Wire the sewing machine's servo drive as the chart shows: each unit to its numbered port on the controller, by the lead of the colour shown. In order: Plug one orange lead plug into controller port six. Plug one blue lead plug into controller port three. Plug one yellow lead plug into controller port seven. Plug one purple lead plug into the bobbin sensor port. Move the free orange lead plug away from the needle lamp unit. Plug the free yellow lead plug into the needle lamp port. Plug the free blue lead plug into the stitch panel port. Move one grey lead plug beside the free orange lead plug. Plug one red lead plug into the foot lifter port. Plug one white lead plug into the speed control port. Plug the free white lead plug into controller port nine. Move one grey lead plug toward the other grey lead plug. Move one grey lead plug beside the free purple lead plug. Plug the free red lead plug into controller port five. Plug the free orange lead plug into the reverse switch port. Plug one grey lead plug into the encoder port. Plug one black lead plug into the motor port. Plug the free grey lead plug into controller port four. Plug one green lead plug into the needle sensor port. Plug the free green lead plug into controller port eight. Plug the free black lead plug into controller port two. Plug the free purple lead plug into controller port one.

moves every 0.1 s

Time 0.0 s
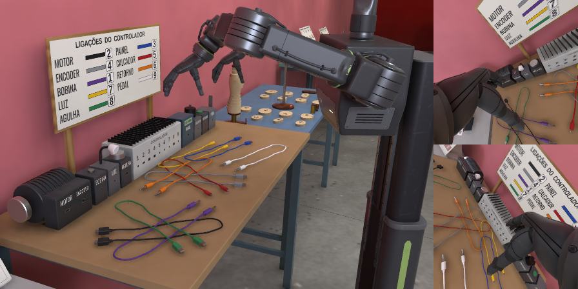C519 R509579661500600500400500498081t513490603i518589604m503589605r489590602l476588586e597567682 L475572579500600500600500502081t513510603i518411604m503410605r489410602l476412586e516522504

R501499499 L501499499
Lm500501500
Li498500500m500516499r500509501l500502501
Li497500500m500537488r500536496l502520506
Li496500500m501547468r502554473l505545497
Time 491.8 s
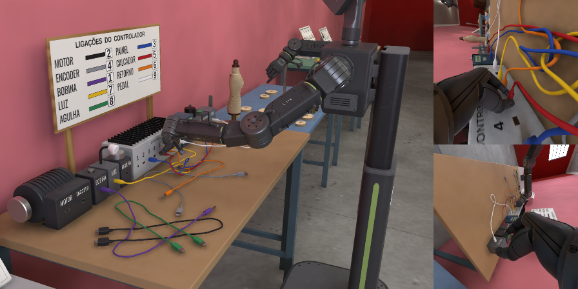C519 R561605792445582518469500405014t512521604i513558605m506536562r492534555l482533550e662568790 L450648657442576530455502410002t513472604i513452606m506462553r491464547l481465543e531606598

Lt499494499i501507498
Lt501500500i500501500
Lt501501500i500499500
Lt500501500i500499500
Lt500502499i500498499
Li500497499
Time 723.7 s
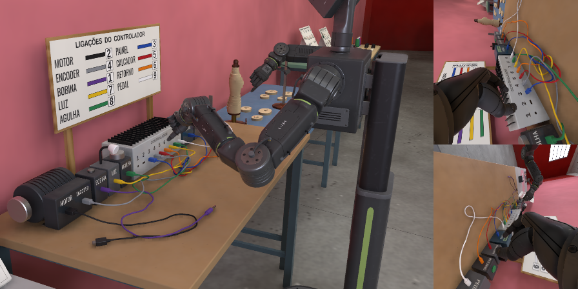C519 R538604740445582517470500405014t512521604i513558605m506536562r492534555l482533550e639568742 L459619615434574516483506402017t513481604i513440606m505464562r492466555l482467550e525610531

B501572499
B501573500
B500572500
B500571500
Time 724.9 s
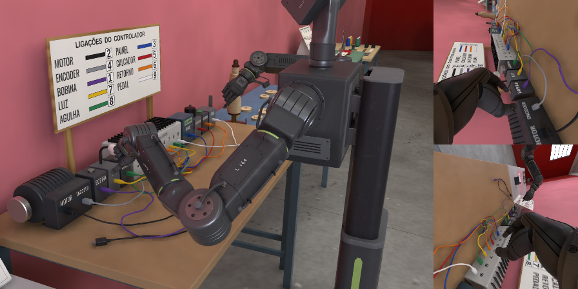C519 R508604671445582518470500405014t512521604i513558605m506536562r492534555l482533550e609568670 L430619546434574516483506402017t513481604i513440606m505464562r492466555l482467550e494610460

B500521500
B500513500
hold
hold
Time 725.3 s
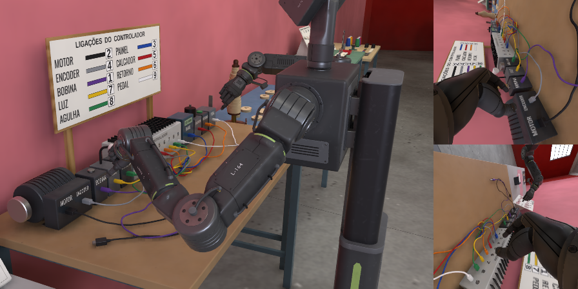C519 R506604665445582518470500405014t512521604i513558605m506536562r492534555l482533550e607568665 L428619540434574516483506402017t513481604i513440606m505464562r492466555l482467550e492610454

hold
R501502500 L501502500
R501509498e499509500 L501509498e500509501
R500518498e499517500 L500519498e500518500
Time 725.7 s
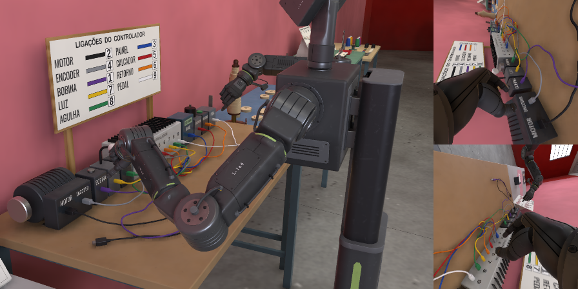C519 R506606666445582517470500405014t512521604i513558605m506536562r492534555l482533550e607568665 L428620541434574516483506402017t513481604i513440606m505464562r492466555l482467550e492610454

R501526499e499525500 L501527499e500526500
R501530499e499527500 L501530499e500529500
R501528499e499529500 L501528499e500529501
R501521499e499526500 L501522499e498526501
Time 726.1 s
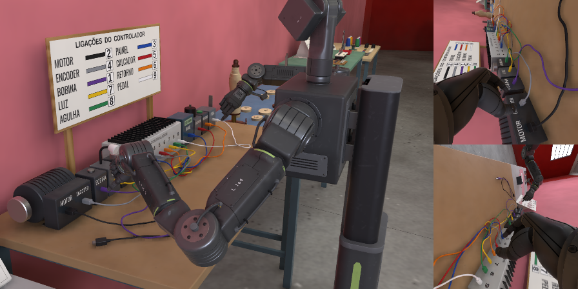C519 R506616666445582517470500405014t512521604i513558605m506536562r492534555l482533550e607577665 L428630541434574516483506402017t513481604i513440606m505464562r492466555l482467550e492619454

R501511499e499517500
hold
hold
hold
L500501496500497500500t500503500i500497499
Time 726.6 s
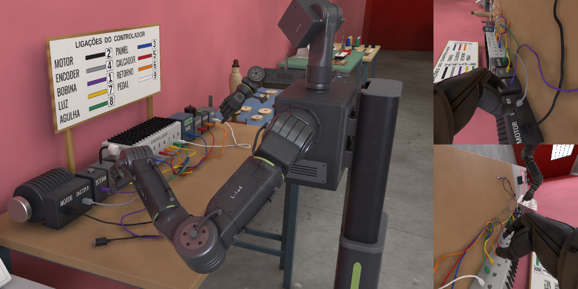C519 R506618666445582517470500405014t512521604i513558605m506536562r492534555l482533550e607582665 L428632541434574516483506402017t513481604i513440606m505464562r492466555l482467550e492623454

R500500499 L500502492500494501500t500504500i500496499
L500503486500488501500
L501504481499484502500
L501504478499481502500
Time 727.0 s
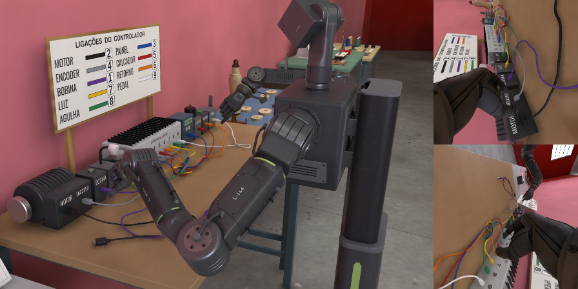C519 R506618666445582517470500405014t512521604i513558605m506536562r492534555l482533550e607581665 L428633537432573509493506400022t513485604i513436605m505463562r492466555l482467550e494624452

L501505476499481502500
L500509474499481502500
L499514472498482502500
L499522468498484501500
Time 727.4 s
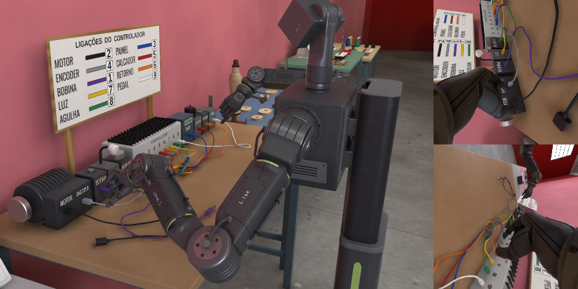C519 R506618666445582517470500405014t512521604i513558605m506536562r492534555l482533550e607581665 L428636528431572493515504401023t513485604i513436605m505463562r492466555l482467550e499626450

L499528465498486501500
L500527468499489501500
L500521474499492501500
L500513484
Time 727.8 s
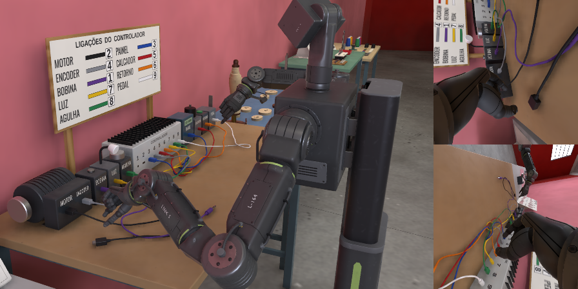C519 R506618666445582517470500405014t512521604i513558605m506536562r492534555l482533550e607581665 L427645518432571483528504404023t513485604i513436605m505463562r492466555l482467550e507628445

L500508491499497500500
L501504495
hold
hold
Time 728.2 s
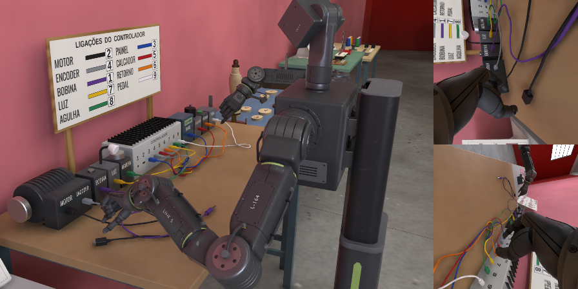C519 R506618666445582517470500405014t512521604i513558605m506536562r492534555l482533550e607581665 L427647515432571480530503405023t513485604i513436605m505463562r492466555l482467550e509628445

hold
hold
L499511498
L497521496500501501500
L496529495
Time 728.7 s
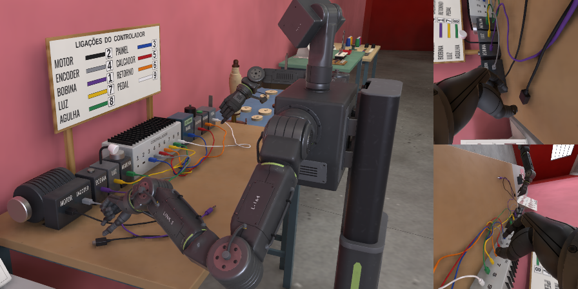C519 R506618666445582517470500405014t512521604i513558605m506536562r492534555l482533550e607581665 L427649515432571480530503405023t513485604i513436605m505463562r492466555l482467550e509629445

L496530494
L497522496
L499513497
hold
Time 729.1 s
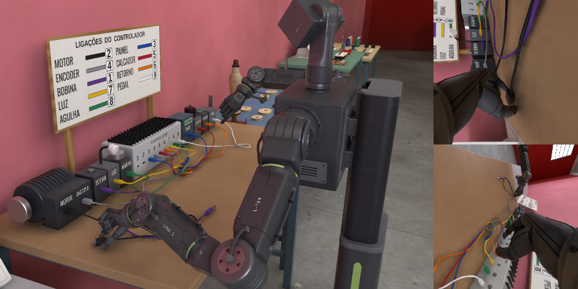C519 R506618666445582517470500405014t512521604i513558605m506536562r492534555l482533550e607581665 L426657514432570481530503404023t513485604i513436605m505463562r492466555l482467550e512630445

hold
Lt501501501
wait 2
Lt501495500i499504500
hold
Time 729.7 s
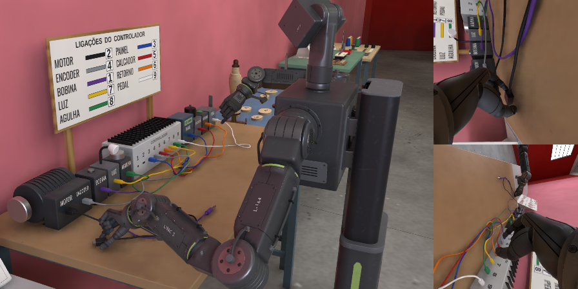C519 R506618666445582517470500405014t512521604i513558605m506536562r492534555l482533550e607581665 L426658514431570481530503404022t511485605i513436605m505463562r492466555l482467550e512630445

hold
Lt502495500i500504500
Lt502495500i500504500
Lt502495500
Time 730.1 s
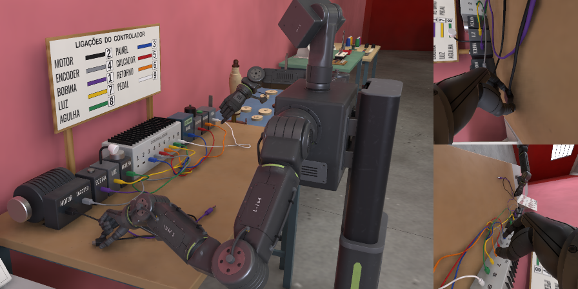C519 R506618666445582517470500405014t512521604i513558605m506536562r492534555l482533550e607581665 L426658514432570481530503405014t511479605i512442605m505464562r492466555l482467550e512630445

Lt502495500i500504500
Lt502495500i500504500
Lt502495500
Lt502496500i500500501
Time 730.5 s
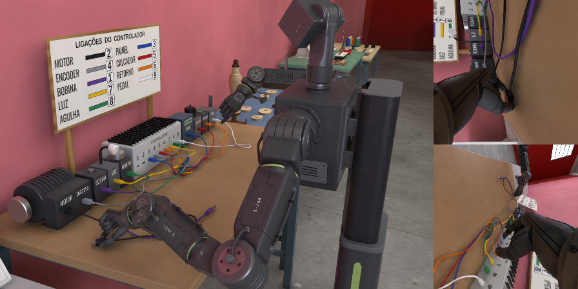C519 R506618666445582517470500405014t512521604i513558605m506536562r492534555l482533550e607581665 L426658514432570481530503405010t511477605i512444605m505463562r492466555l482467550e512630445

Lt502494498i501505499l500500499
Lt503488497i502511497m500500497r500500498l500500498
Lt503485495i503516494
L500500499r500500497l501500498
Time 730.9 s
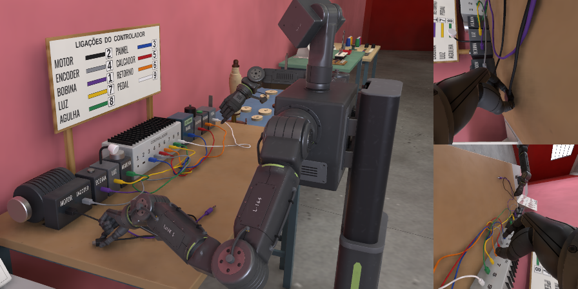C519 R506618666445582517470500405014t512521604i513558605m506536562r492534555l482533550e607581665 L426658514431570481530503404008t511475604i513446605m505463560r492466554l482467548e512630445

Lt502485495i502515495m500500497l501500498
Lr500500498
Lm500500497r500500498l500500498
Lt502490497i501510497m500500497r500500498l500500498
Lt502494499i501506499r499500498
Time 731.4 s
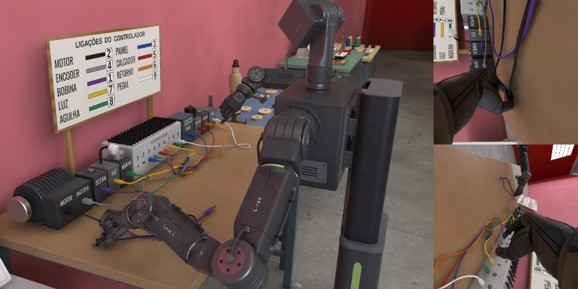C519 R506618666445582517470500405014t512521604i513558605m506536562r492534555l482533550e607581665 L426658514432570481530503405008t511475604i513445605m506463556r492466551l483467546e512630445

Li501507499m500500498r499500498l500499499
L500500499m500499499r500499498
Li501508498r500499499
hold
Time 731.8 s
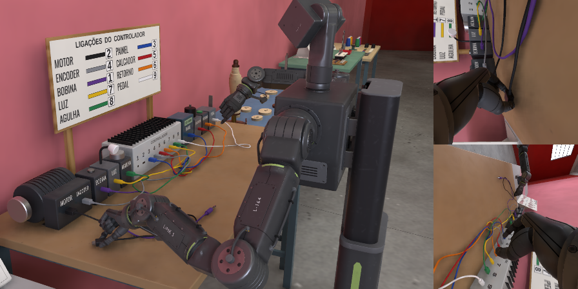C519 R506618666445582517470500405014t512521604i513558605m506536562r492534555l482533550e607581665 L426658514432570481530503404009t511475604i513445606m506463554r492466549l482466545e512630445

Lt502492498l500499499
Lt502493498i501507498
Lt502491498i502509498r500499499
Lt502493498i501507498
L500500499t502491498i502510497
L500497499t502485496i502515495
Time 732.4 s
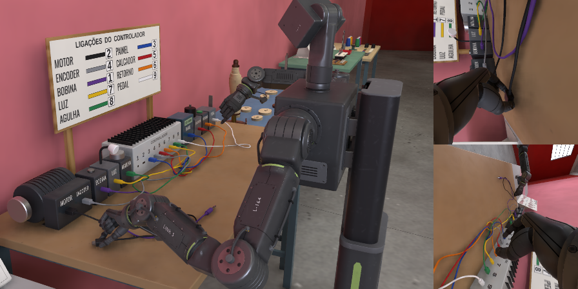C519 R506618666445582517470500405014t512521604i513558605m506536562r492534555l482533550e607581665 L425658514431570481530503405009t511475604i513445605m506462554r492464548l482465544e512630445

L502493500500501500500t503479493i503521492e500499500
L508485504500503500500t503481493i503519493m500500499r500500499
L517480508500505500500t502487496i502513496l500499499
L523479512500507500500
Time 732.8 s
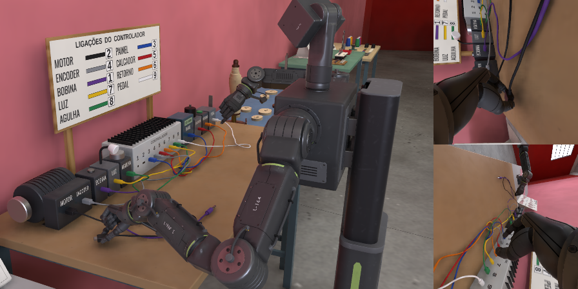C519 R506618666445582517470500405014t512521604i513558605m506536562r492534555l482533550e607581665 L427654515431570482527503404008t512475604i513446605m506462553r492464548l482465543e512629445

L524482512500507499500m500500499
L517489509500505499500t502484495i503516495
Lt502482494i503518493
Lt502484495i503516494r499499499
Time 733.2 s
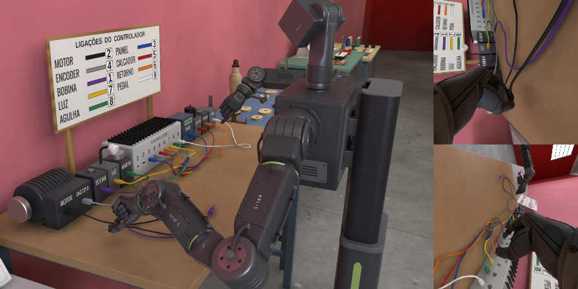C519 R506618666445582517470500405014t512521604i513558605m506536562r492534555l482533550e607581665 L433650518431571487521502402008t512475604i513446605m506462553r492464547l482465543e512627443

L501499500501501500500t501487496i502513496
hold
L501499499
hold
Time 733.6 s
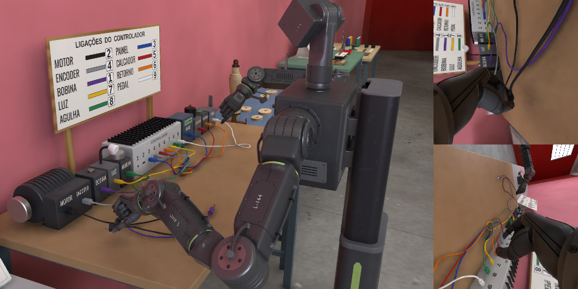C519 R506618666445582517470500405014t512521604i513558605m506536562r492534555l482533550e607581665 L434650519431571488520503402008t511475604i513446605m506462553r491464547l482464543e512627442

hold
L508499506500502500500
L516499515500506500500
L529498528500511501500
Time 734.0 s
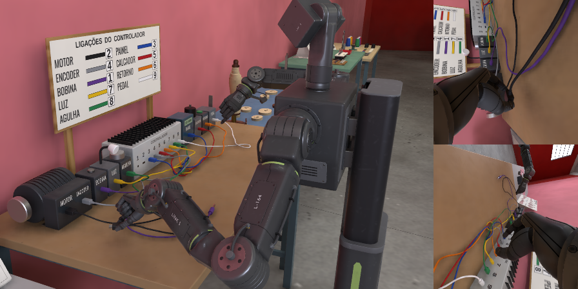C519 R506618666445582517470500405014t512521604i513558605m506536562r492534555l482533550e607581665 L436650522430571490517503401008t511475604i513446605m506462553r491464547l482464543e512627443

L538497538500515501500
L544496544500517500500
L546496547500518500500t503486496i502514495
L545497550500517500500t503483495i502517494
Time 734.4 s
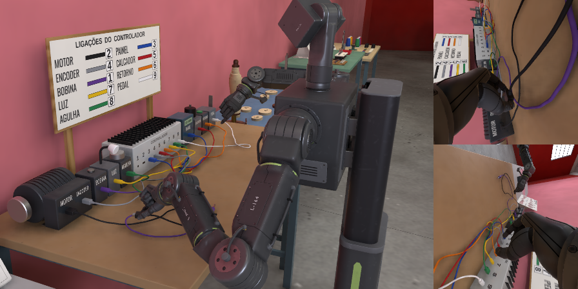C519 R506618666445582517470500405014t512521604i513558605m506536562r492534555l482533550e607581665 L450649537429570503498502400008t511475604i513446605m506462553r491464547l482464543e511630446

L543498553500516500500t504480494i503520493e494524532
L539499556500515500500t503477492i503522492e493528540
L537499558501514500500t504475490i504524490
L536499558501513500500t504472488i505526488
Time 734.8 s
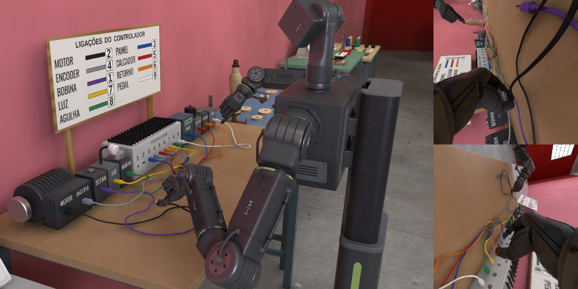C519 R506618666445582517470500405014t512521604i513558605m506536562r492534555l482533550e607581665 L463648556430570514482502402008t511475604i513446605m506462552r491464547l482464543e509638458

L536499558501513499500
L535500558500513499500t504473488
L534500558500513500500
L531499559500511500500
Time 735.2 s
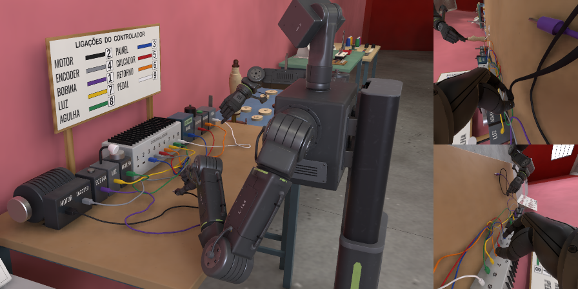C519 R506618666445582517470500405014t512521604i513558605m506536562r492534555l482533550e607581665 L473649573433570523470502405007t511474604i513446605m506462552r491464547l482464543e506645475

L526497560501510500500
L517494562e496506563
L508491564501504499500e488497564
L500488565e474484561
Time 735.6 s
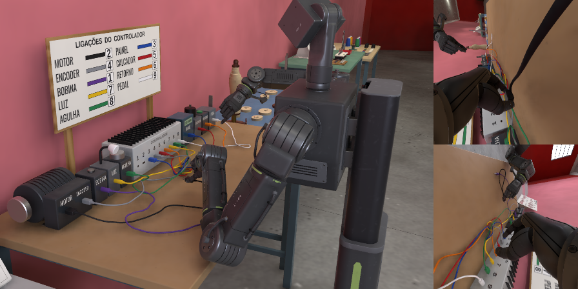C519 R506618666445582517470500405014t512521604i513558605m506536562r492534555l482533550e607581665 L479647597435571528462502408007t511474604i513446605m506462552r491464547l482464543e504647495

L492486563e467475557
L479484557e468471551
L467483549e474471545
L457485541
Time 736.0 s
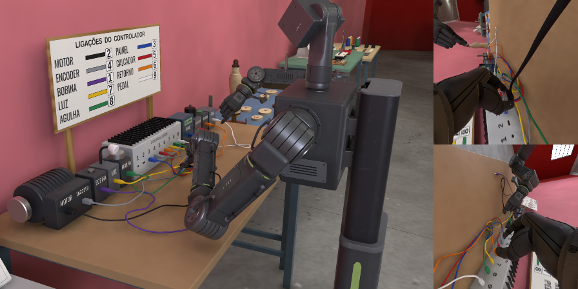C519 R506618666445582517470500405014t512521604i513558605m506536562r492534555l482533550e607581665 L474643614435571529461502408007t511474604i513446605m506462552r491464547l482464543e494639512

L452489536
L451500530501500500500
L453510525
L462515518
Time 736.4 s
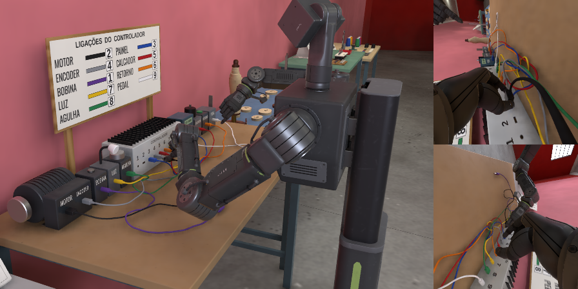C519 R506618666445582517470500405014t512521604i513558605m506536562r492534555l482533550e607581665 L457643626436571529461502408007t511474604i513446605m506462552r491464547l482464543e488631522

L472514512
L483509506
L490505502
Lt503477491i504524489
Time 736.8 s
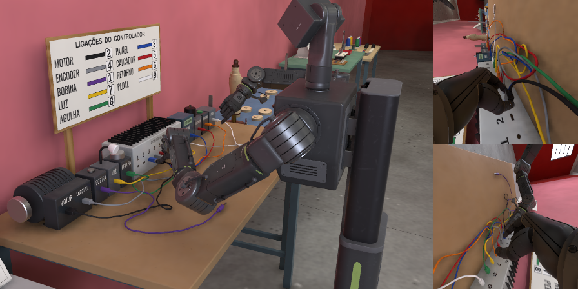C519 R506618666445582517470500405014t512521604i513558605m506536562r492534555l482533550e607581665 L451646629435571529461502408007t511474604i513446605m506462552r491464547l482464543e487628525

L498501499t502485495i503516494
Lt502488497i502513496
L500500499
Lt504487497i500512496
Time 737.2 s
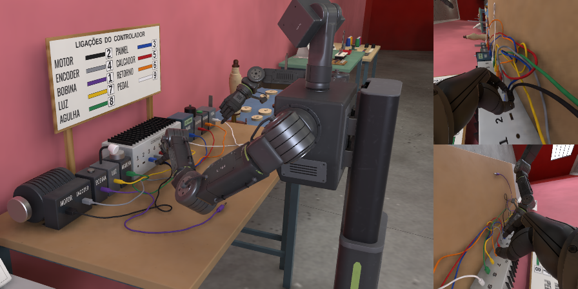C519 R506618666445582517470500405014t512521604i513558605m506536562r492534555l482533550e607581665 L450646629435571529461503408009t510476605i514447605m506462553r491464547l482464543e487628525

Lt504486496
hold
hold
hold
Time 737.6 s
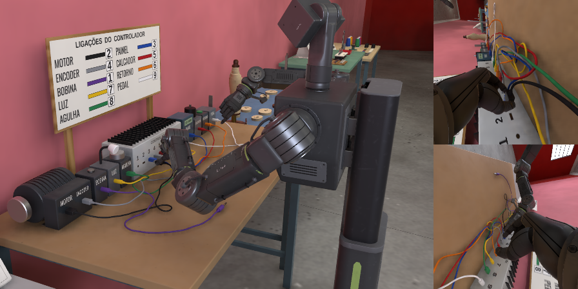C519 R506618666445582517470500405014t512521604i513558605m506536562r492534555l482533550e607581665 L450646629435571529461503408009t512476605i513446605m506462552r491464547l482464543e487628525

hold
L501498498
hold
hold
hold
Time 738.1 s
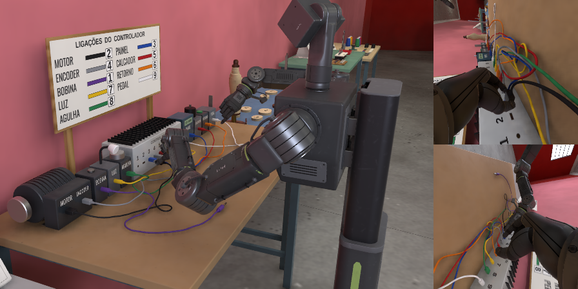C519 R506618666445582517470500405014t512521604i513558605m506536562r492534555l482533550e607581665 L450646629435571529461503408009t512476605i513446605m506462552r491464547l482464543e487628525

hold
Lt501486496
L499500499
L492501499500500501500
L485503499
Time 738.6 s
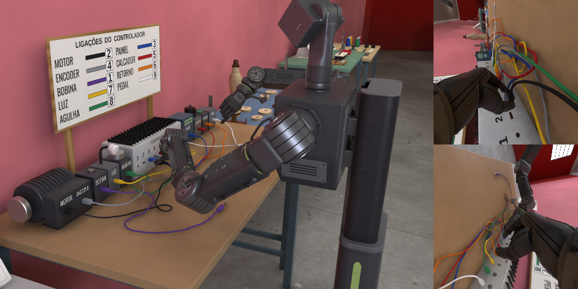C519 R506618666445582517470500405014t512521604i513558605m506536562r492534555l482533550e607581665 L449647629435570529461502408009t512476605i513446605m506462552r491464547l482464543e487627525

L479504498
L478504498501499501500
L484503498
L491501498
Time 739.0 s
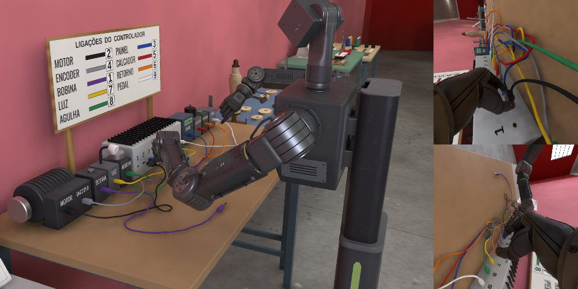C519 R506618666445582517470500405014t512521604i513558605m506536562r492534555l482533550e607581665 L443648629435570529462503408009t512476605i513446605m506462552r491464547l482464543e485625526

hold
L499499499500500501500
hold
hold
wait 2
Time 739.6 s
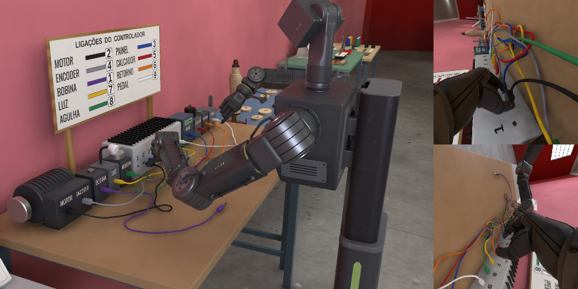C519 R506618666445582517470500405014t512521604i513558605m506536562r492534555l482533550e607581665 L442648629434569529462502408009t512476605i513446605m506462552r491464547l482464543e485625526

hold
L500499498t500486496
L498500498
L496500499
L495499501
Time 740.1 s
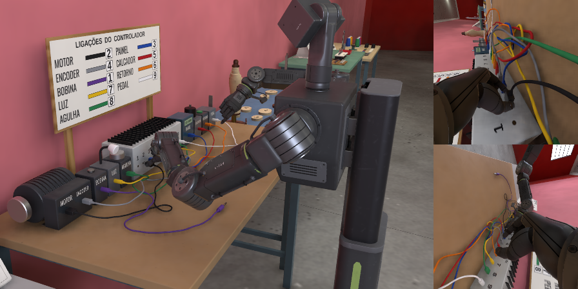C519 R506618666445582517470500405014t512521604i513558605m506536562r492534555l482533550e607581665 L441648629434569529462502408009t510476605i513446605m506462553r491464547l482464543e485625526

L496499501e496493503
hold
Lt502484495i503515495
Lt502481493i503518493
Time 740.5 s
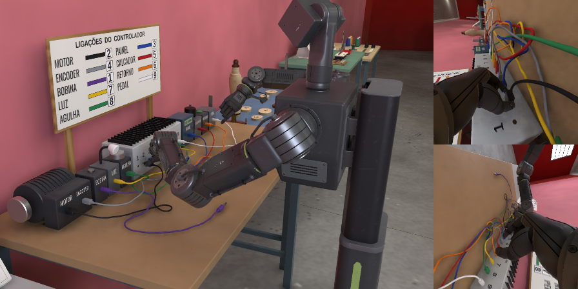C519 R506618666445582517470500405014t512521604i513558605m506536562r492534555l482533550e607581665 L440648629434569529462502408009t511476605i513446605m506462553r491464547l482464543e484623526

Lt502478492i503520492
Lt502475490i504522490
L499499498t502474489i504524489
L499499496t502475490i504523490
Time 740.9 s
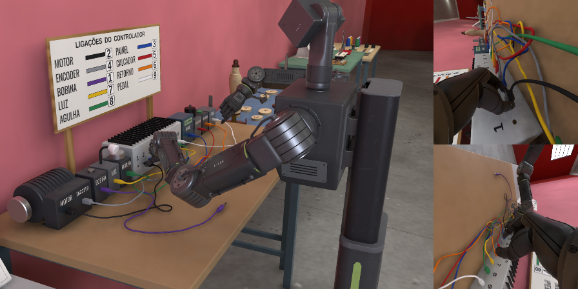C519 R506618666445582517470500405014t512521604i513558605m506536562r492534555l482533550e607581665 L440648630434569529462502408008t512475604i513447605m506462552r491464547l482464543e484623526

L499500496t502476491i504522491
L500501498
L501502500t503480493i500519492
L502501501t504478492i501520491
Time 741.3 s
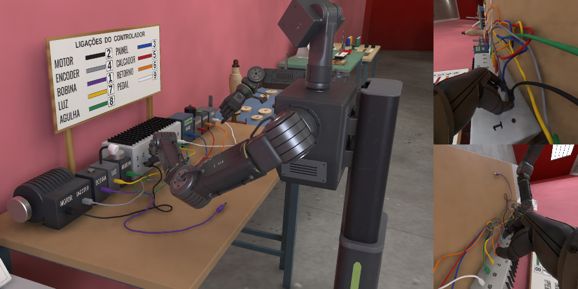C519 R506618666445582517470500405014t512521604i513558605m506536562r492534555l482533550e607581665 L440649629434569529462502408008t510475604i515447605m506462553r491464547l482464543e484624526

L502500502i502520492
L501498502t504479492
L501496501t503482494i502517494e495493502
L501495500t502480493i500518493e493492499
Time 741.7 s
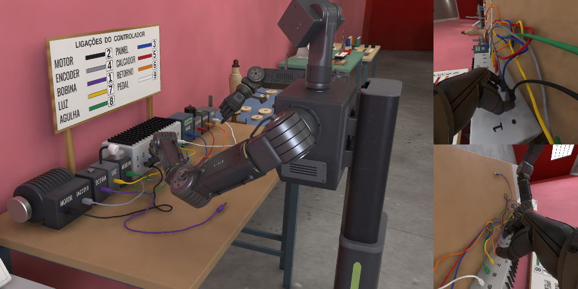C519 R506618666445582517470500405014t512521604i513558605m506536562r492534555l482533550e607581665 L440649630434569529462502408008t512476604i516447605m506462553r491464547l482464543e484623527

L501496498t502478492i500519492e493493498
L499497497
L499499496
L499501496
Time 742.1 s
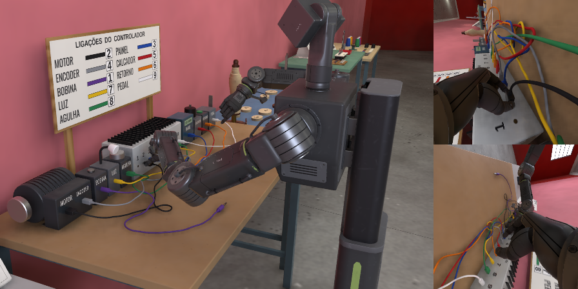C519 R506618666445582517470500405014t512521604i513558605m506536562r492534555l482533550e607581665 L440648629434569529462502408008t512476604i514447605m506462553r491464547l482464543e482622525

L499502498
L499502500
L499500501
L499498502
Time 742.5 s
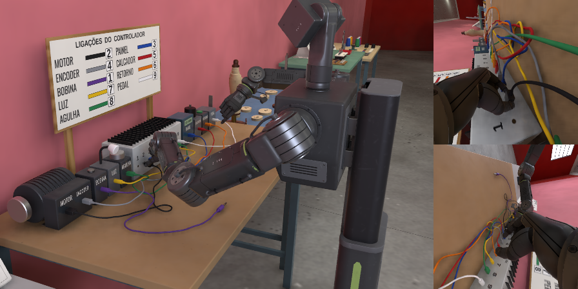C519 R506618666445582517470500405014t512521604i513558605m506536562r492534555l482533550e607581665 L440649629434569529462502408008t511476604i514447605m506462553r491464547l482464543e482622526

L498498501
L497499501
L496499500
hold
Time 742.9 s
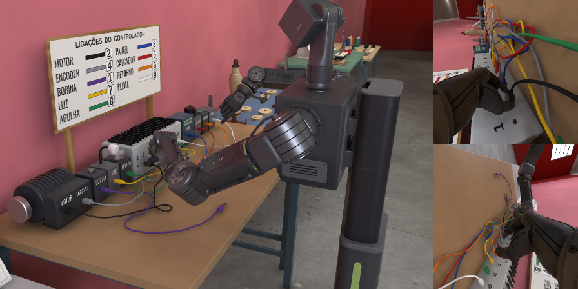C519 R506618666445582517470500405014t512521604i513558605m506536562r492534555l482533550e607581665 L440648630434569529462502408008t513476604i514447605m506462553r491464547l482464543e482621526

hold
hold
L497499500t503469487i504526487
L496499500t504467485i505529485
L494499501t504466484
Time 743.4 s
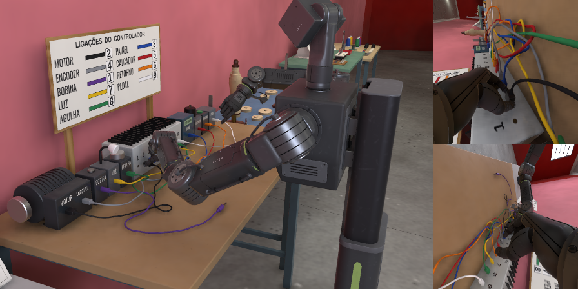C519 R507618666445582517470500405014t512521604i513558605m506536562r492534555l482533550e607581665 L440648630434569529462502408008t513476604i514447605m506462553r491464547l482464543e482621526

L492499501
L490499502
L489500502t501467485
hold
